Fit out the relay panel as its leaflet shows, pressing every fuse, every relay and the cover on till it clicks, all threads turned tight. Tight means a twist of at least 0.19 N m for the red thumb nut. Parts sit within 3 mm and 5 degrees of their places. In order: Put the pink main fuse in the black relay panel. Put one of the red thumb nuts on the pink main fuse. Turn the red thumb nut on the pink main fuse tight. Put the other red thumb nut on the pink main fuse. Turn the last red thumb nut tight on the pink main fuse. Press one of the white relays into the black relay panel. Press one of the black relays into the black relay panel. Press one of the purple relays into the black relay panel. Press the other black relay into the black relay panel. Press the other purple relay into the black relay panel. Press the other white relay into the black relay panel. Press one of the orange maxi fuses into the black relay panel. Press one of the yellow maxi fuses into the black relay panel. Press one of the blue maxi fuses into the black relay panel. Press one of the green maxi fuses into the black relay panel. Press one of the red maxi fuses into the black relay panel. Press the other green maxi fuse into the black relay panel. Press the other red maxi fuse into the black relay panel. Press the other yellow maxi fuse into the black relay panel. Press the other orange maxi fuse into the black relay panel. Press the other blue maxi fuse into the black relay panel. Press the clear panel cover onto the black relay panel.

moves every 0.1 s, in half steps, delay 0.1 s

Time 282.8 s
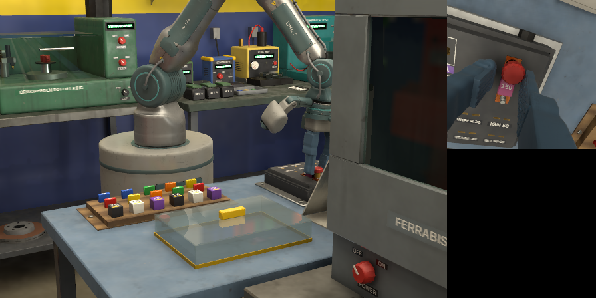C514 R558614629491599494425489435031e506481662

R484502507499430502500
R488502500500460500500
R490502497500484500500
hold
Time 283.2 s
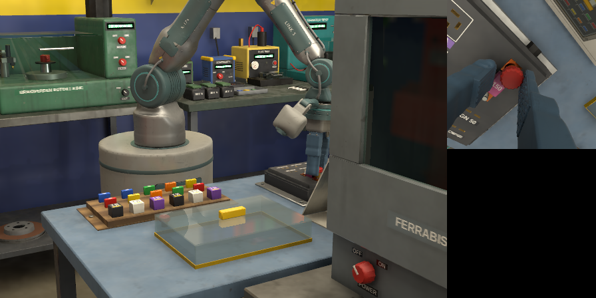C514 R559614627493599491449489415031e506481662

hold
R489504496501500503489
R487506499501504503500
R489506496501526503500
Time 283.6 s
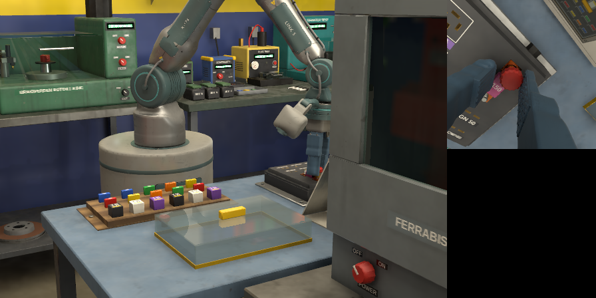C514 R560614627494599491448490415025e506481662

R492506491502552501500
R493506487502582501500
R494506483500604500495
R495506481500616500500
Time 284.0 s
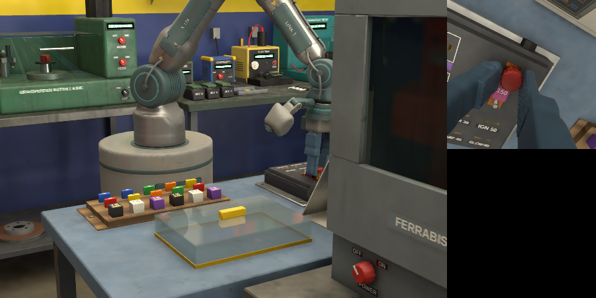C514 R559614629491599494413490453025e507481662

R498506478500618500500
R500506479500620500500
R505506480498620499500
R506506481498618499500
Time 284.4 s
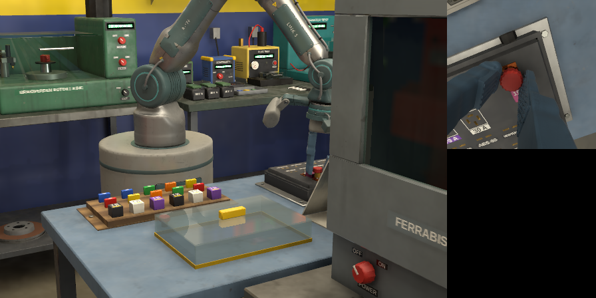C514 R559614631490600502406490534025e507482660

R509504480498618499500
R512504484498618499500
R513504485499618497500
R514504487499618497500
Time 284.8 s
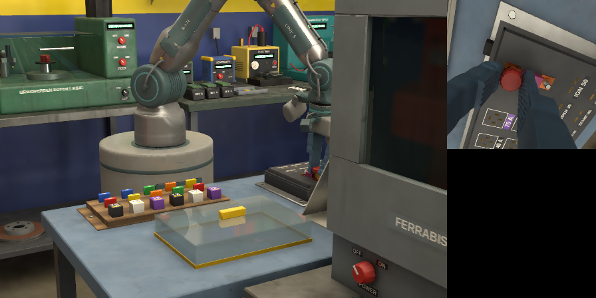C514 R562614633496600508462491592025e506482660

R515504490499618497500
R513504493501618498500
R514504496502620497500
R512504500502620497500
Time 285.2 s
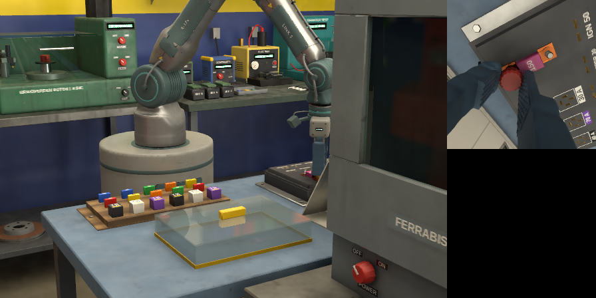C514 R565614632504600508542491590025e505481659

R509504500501620498500
R509504500501620498500
R506504501501616498500
R505504503501598498504
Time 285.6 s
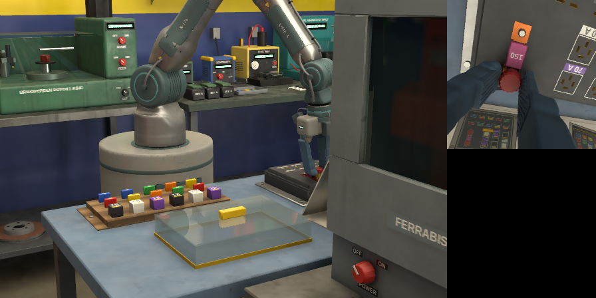C514 R566614631509600503595491530026e504480660

R505504503501576498500
R503504506501544498500
hold
hold
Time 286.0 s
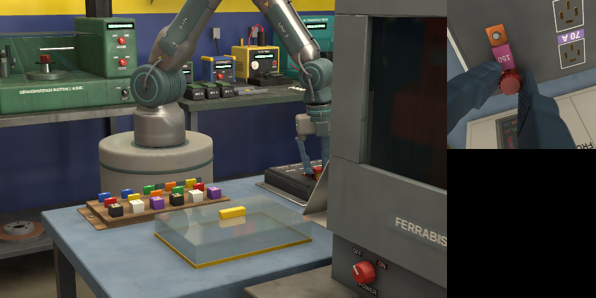C514 R566614630509600499599491496025e504480661

hold
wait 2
R499498502500500500500
hold
hold
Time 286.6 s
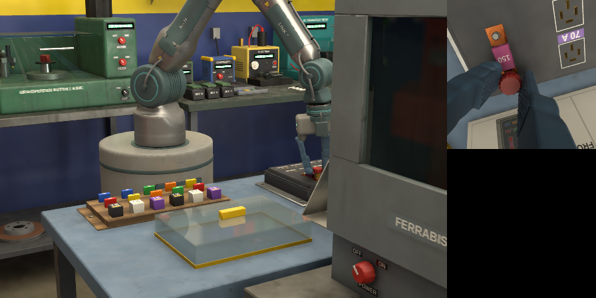C514 R566614630509600499600491496025e504480661

hold
R498498499
hold
hold
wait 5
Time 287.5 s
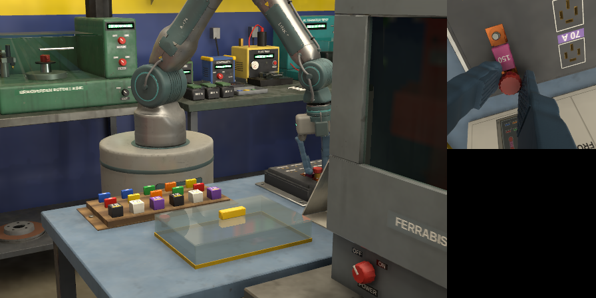C514 R566614630509600499599491496025e504480661

R498500503501498498510
R500502509501494498506
R498502512503474499500
R494498510502450501500
R491496508501420498500
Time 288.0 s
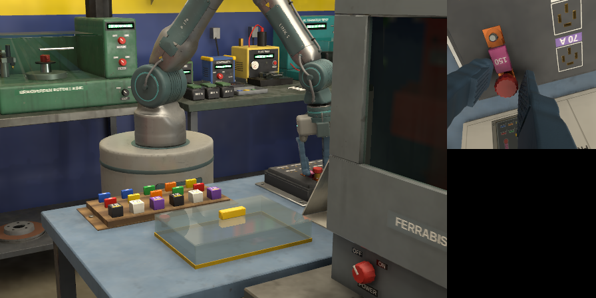C514 R566615631510600501599490508032e504480660

R488498509500396500500
R487498511501384498500
R487498511503382499500
R486498513503382499500
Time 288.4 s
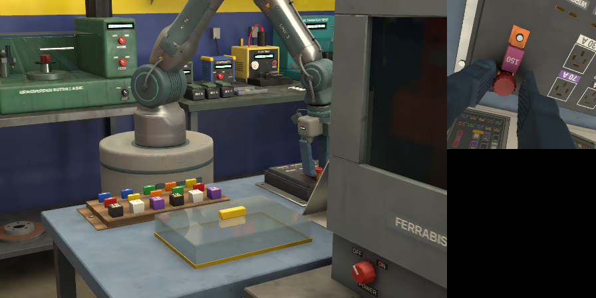C514 R565615633507600507569490571032e505481660

R488500514502382501500
R488498514500380500500
R481498517500380500500
R475496520499380502500
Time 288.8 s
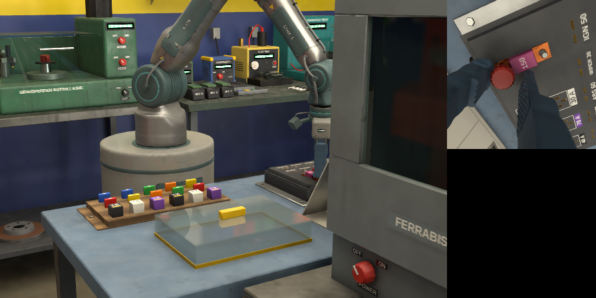C514 R565615636500599511494489599035e506482659

R469496526500380504500
R465496533501380507500
R464500539503378506500
R463504545506378506500
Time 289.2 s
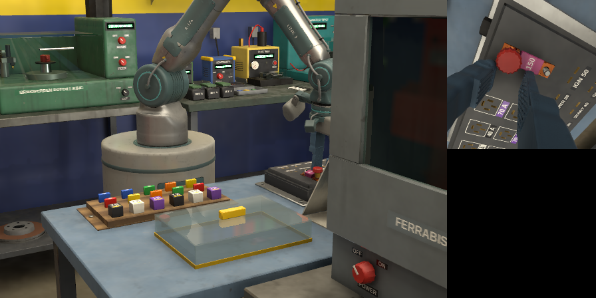C514 R563614638495599509423490563031e506481661

R496500507500504500500 B500500500
R493500505501544498500
hold
hold
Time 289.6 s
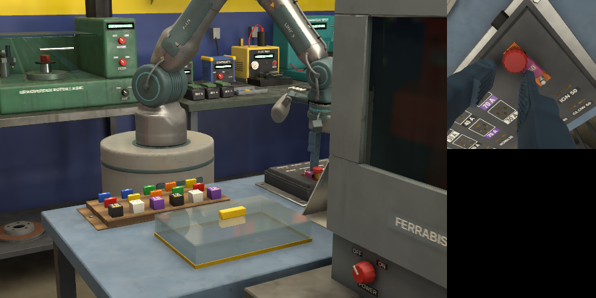C514 R562614635496599511416491554031e506482660

R509498492503498504500
R505496498501498503503
R502492504
R502486504
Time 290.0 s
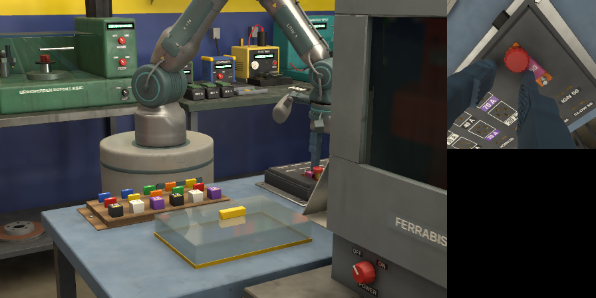C514 R563614637495599509415491552031e507481661

R504476505
R502466504
R500472504500486500500
R497486505500470500500
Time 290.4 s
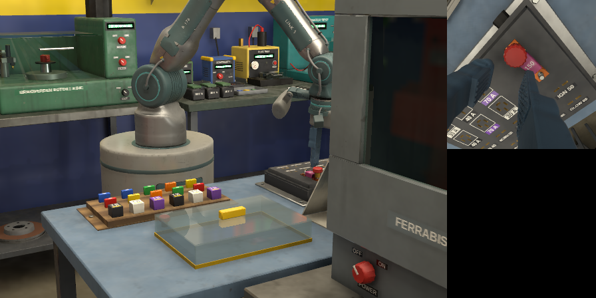C514 R562609637495600509415491552034e504479663

R492496509501442503500
R489498515502420504500
R488498516502404504500
R491498520502402504500
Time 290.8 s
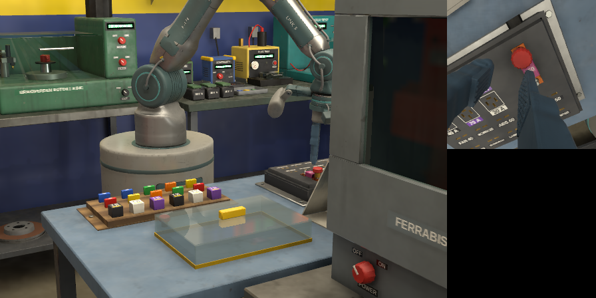C514 R562608635492600504401492510034e505480663

R494496522503400502500
R497496521503402502500
R501496519503406502500
R503498518504412500500
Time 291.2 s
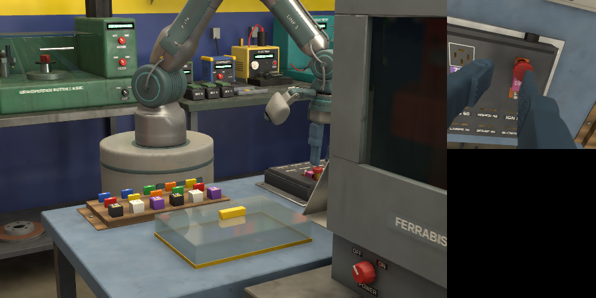C514 R561608630492600496418492444034e504479664

R506496513504432500500
R505498507504456500500
R505498503502480501500
hold
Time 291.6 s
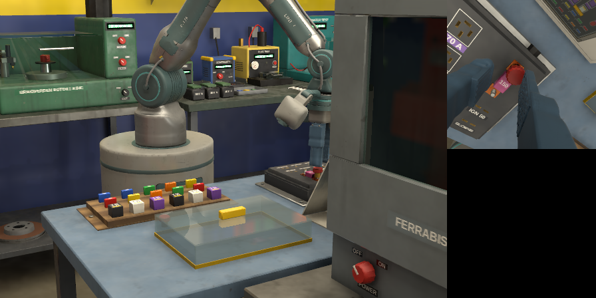C514 R561608628496599491449490415034e503478664

R501496498500500500500
R501496498
hold
R504500500500506500500
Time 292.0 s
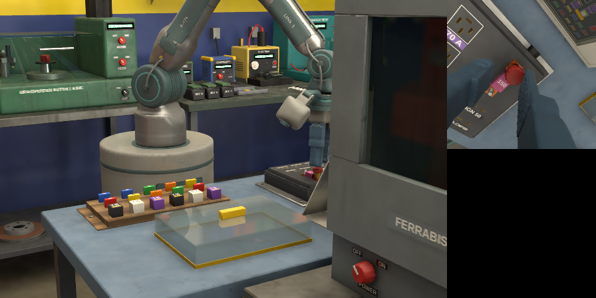C514 R561608628495599491450490414034e503478664

R512504502501516498500
R514504503501518498500
R511502501500512500500
hold
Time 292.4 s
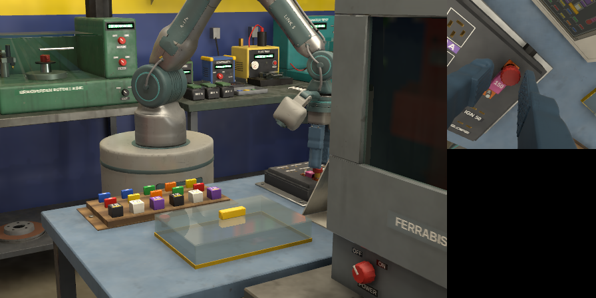C514 R560609626494599491442489419034e503479663

R502498497500500500500
hold
R501498498500500500497
R501500498500500500500
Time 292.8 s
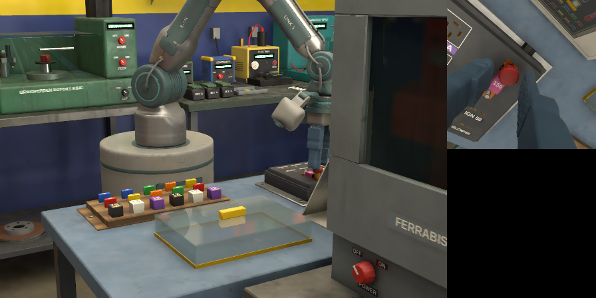C514 R560609626494599491442489420034e503479663

R501502498
R502510497
R502516497
R501514498
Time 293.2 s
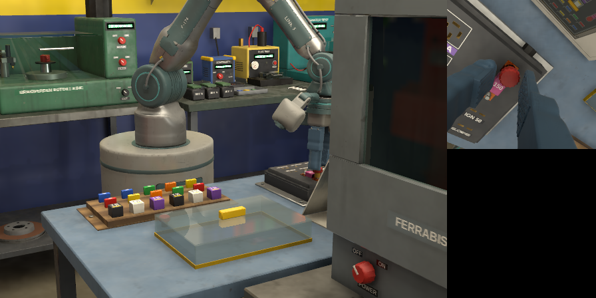C514 R560611627494599491442489420031e505480662

R501508498500500500488
hold
R500500496500502500500
R501498494500522500500
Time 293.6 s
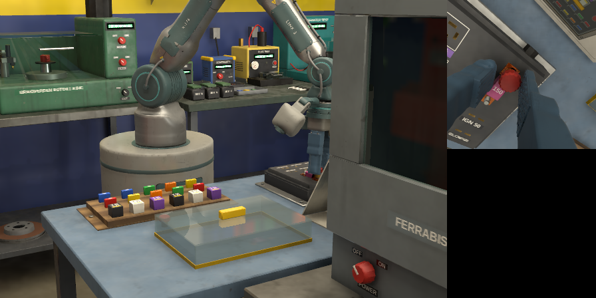C514 R560613627494599491442489420026e506480662

R502498492500548500500
R504498489500580500500
R506498485500604500494
R505498482500616500500
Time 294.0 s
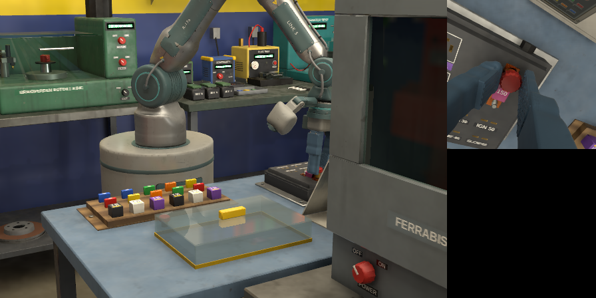C514 R559613628490599494415489449025e506481661

R507498483500616500500
R507498483500616500500
R507498483500618500500
R509498484500618500500
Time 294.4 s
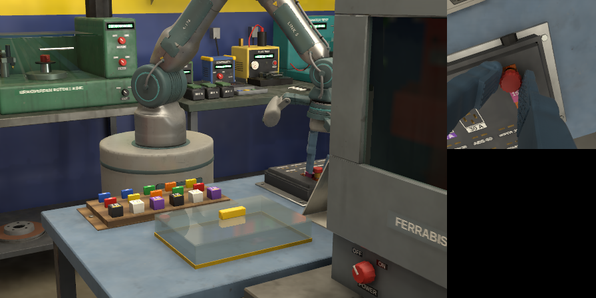C514 R559613630489599502405489528025e507482660

R509498484500616500500
R509496484498616499500
R511496485497616501500
R510496487497618501500
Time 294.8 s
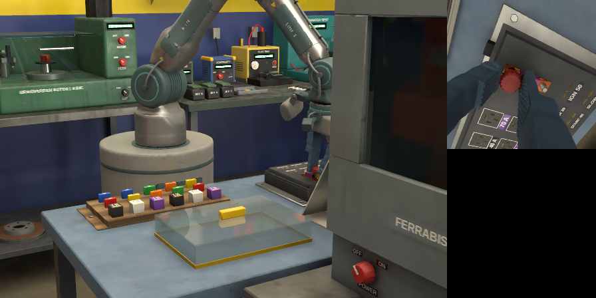C514 R561613632494599509455489589025e506481659

R510496487498618499500
R510496487498616499500
R509496489498616499500
R509496489498618499500
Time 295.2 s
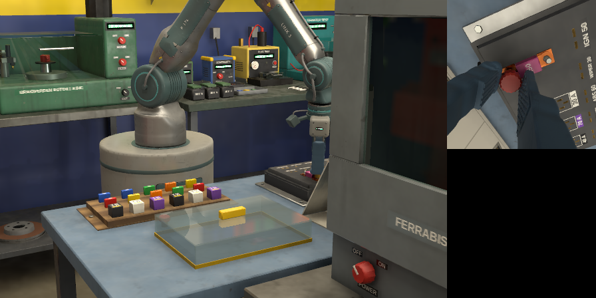C514 R563613633503599510534490593025e504480659

R508496491498618499500
R508496491498618499500
R506496490500614500500
R506496494500598500500
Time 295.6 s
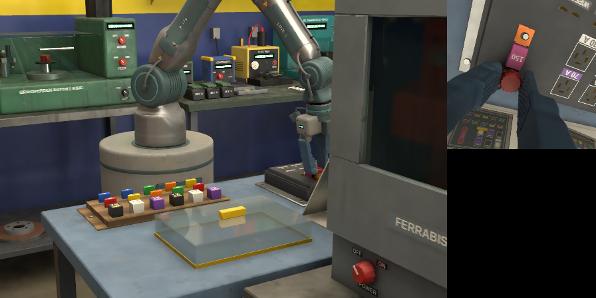C514 R565613631510599504592490538025e503479660

R505496496498578499500
R503496499498546499500
hold
hold
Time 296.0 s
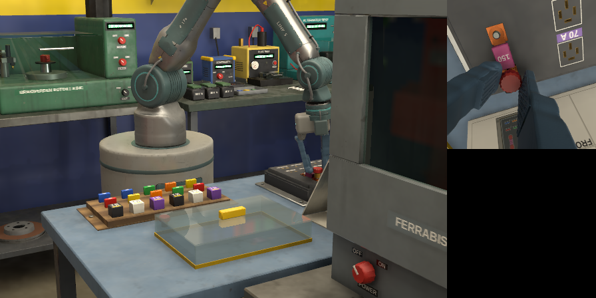C514 R566613629510599500599490493025e503479661

hold
R497498501
hold
hold
hold
R498498499
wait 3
R499498502500498500510
R500496504500492500506
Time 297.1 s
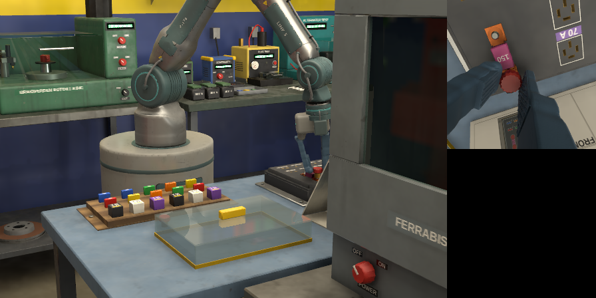C514 R566613629510599500599490493025e503479661

R501496507501474498500
R496496507501452498500
R489498507500422500500
R488498509502398501500
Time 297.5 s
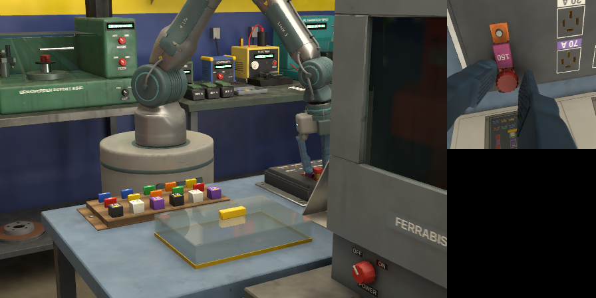C514 R566613631510599502596490525031e503479661

R487498511502386501500
R484496512503382499500
R483496513501382498500
R486498513501384498500
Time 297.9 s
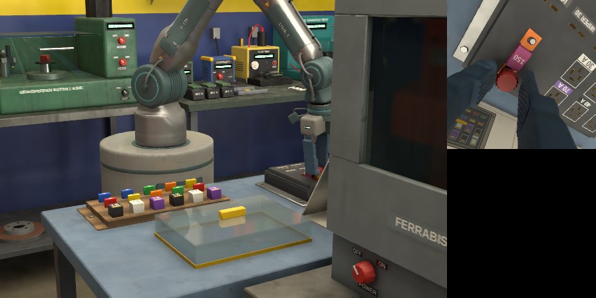C514 R564613633505599509547489587031e504480660

R486498513500384500500
R486498513502384501500
R488498514500384500500
R488498514500384500500
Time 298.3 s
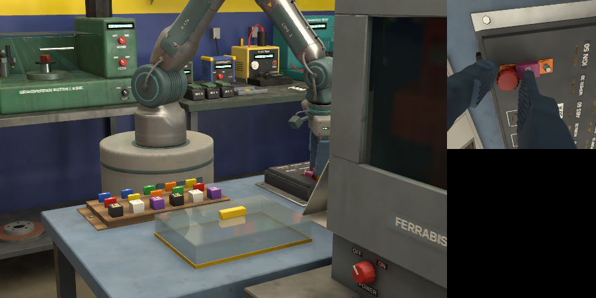C514 R561613634497599510468489594031e505481659

R489496515500384500500
R489496515500384500500
R488498514500384500500
R488498514502384501500
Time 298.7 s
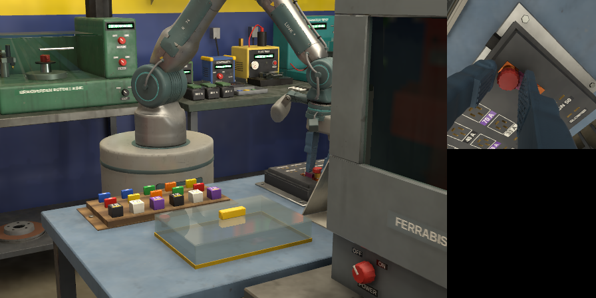C514 R559613631491599504409490541031e506481660

R490498513502384501500
R491496511500384500500
R491496511500384500500
R490496510500388500500
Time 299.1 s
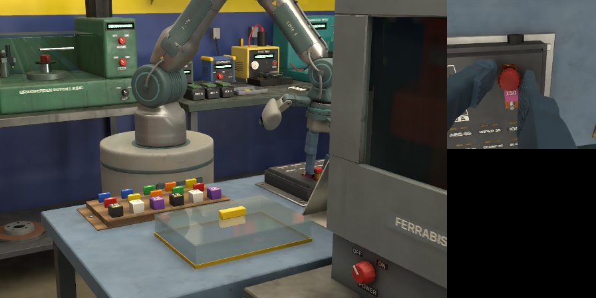C514 R559613628490599496409490461031e506481661

R493498508502404501500
R494498506502428501487
R499498502502460501500
R500498500500484500500
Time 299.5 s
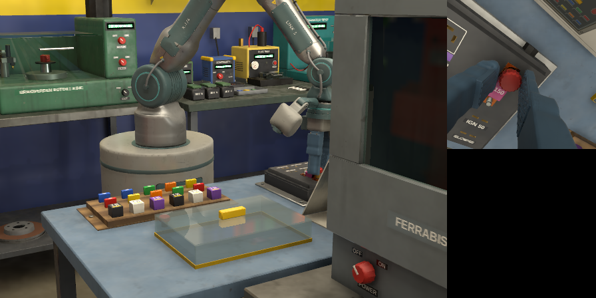C514 R560613627494599491441489420025e506480662

R501498498500498500500
R501498498500506500500
R502498497502526501500
R504498493500552500504
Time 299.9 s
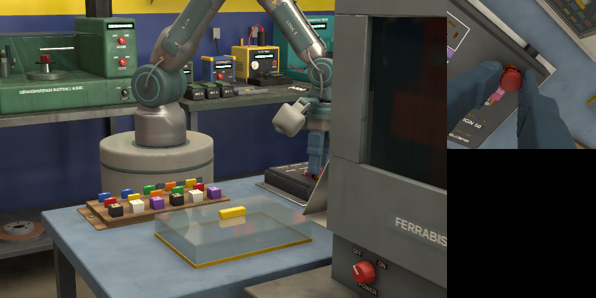C514 R560613627493599491437489423024e506481662

R504498489500584500500
R505498487500604500500
R506496485500616500500
R506496485500618500500
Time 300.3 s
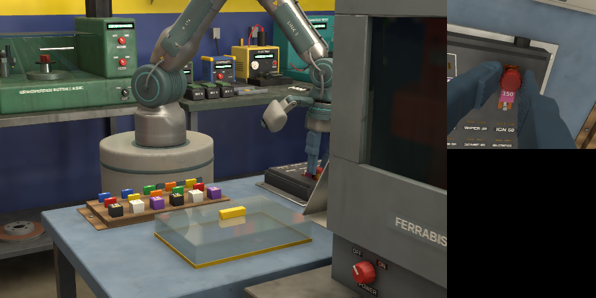C514 R559613629489599497403489479025e507481661

R508496486500618500500
R508496486500616500500
R508496486500616500500
R508496486500616500500
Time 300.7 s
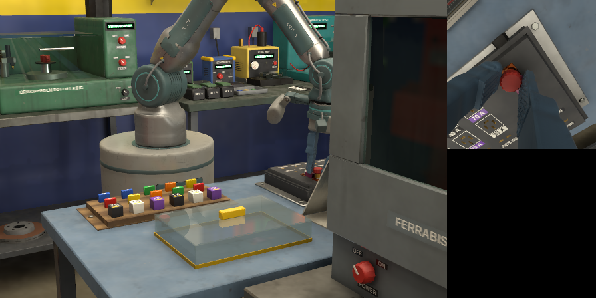C514 R559613631491599506419489558025e506482660

R509496489500616500500
R509496489500616500500
R509496489500616500500
R509496489500616500500
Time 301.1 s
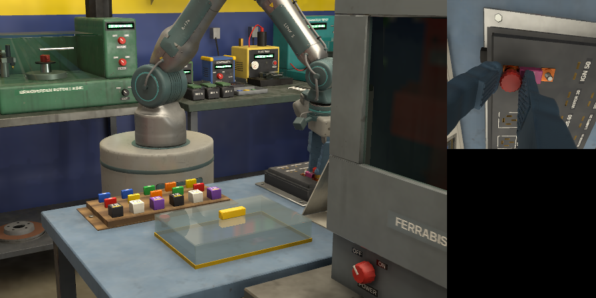C514 R562613633498599510487489599025e505481659

R508496491498616499500
R508496491498616499500
R506496490498616499500
R505496491500616500500
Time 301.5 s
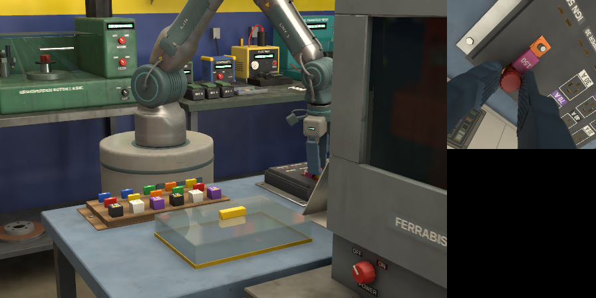C514 R564613632506599509563489577025e504480659

R505496491498616499500
R505496491498612499500
R504496493498596499500
R502496497500574500500
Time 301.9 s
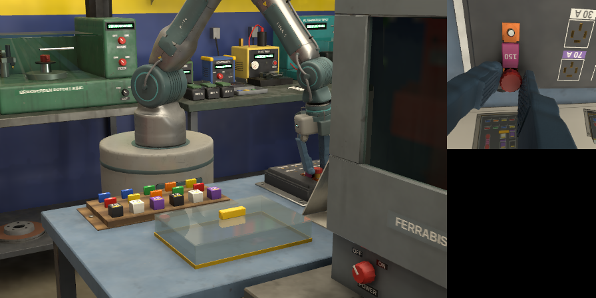C514 R566613630511599502599489511025e503479660

R501496498500542500500
R499496502
hold
hold
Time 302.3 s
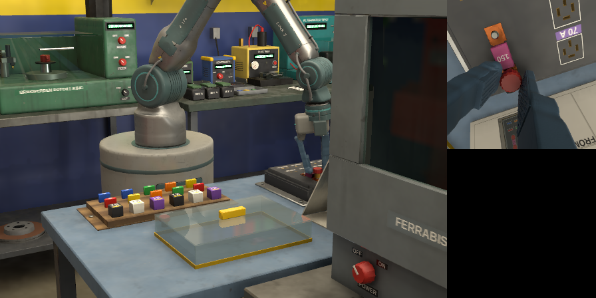C514 R566613629511599500599489492025e503479661

R500496504500498500510
R500498504500492500506
R497498505500472500500
R495498504500450500500
R492496507500420500500
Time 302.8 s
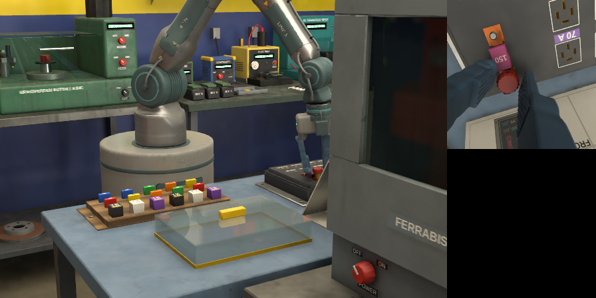C514 R566614630511599501599489505031e503480660

R488496509500398500500
R484498512501386498500
R484498512501384498500
R484498512503382499500
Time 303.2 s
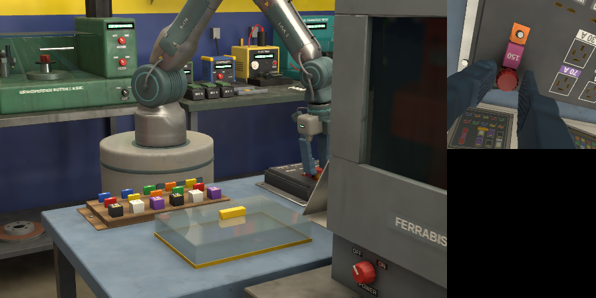C514 R565613633508599507572489568031e504480660

R486496513502382501500
R486498513500384500500
R488498514500384500500
R487498515500384500500
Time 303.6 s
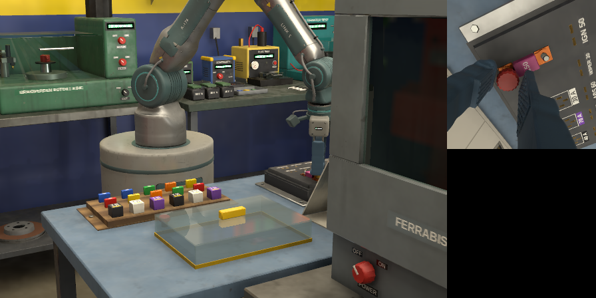C514 R562613634500599510498490599031e505481659

R488496514500384500500
R488496514500384500500
R489496515503384499500
R490498513503384499500
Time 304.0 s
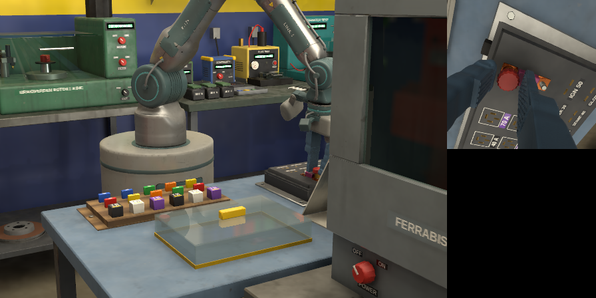C514 R559613632493599507426490566031e506481660

R490498513500384500500
R489498515500384500500
R490496513500384500500
R490496510500384500500
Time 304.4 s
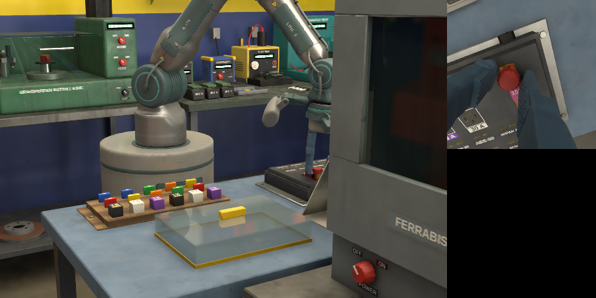C514 R558613629489599499401489491031e506481661

R490496510501388503500
R492498509502404501500
R496498507502426501487
R497498501500460500500
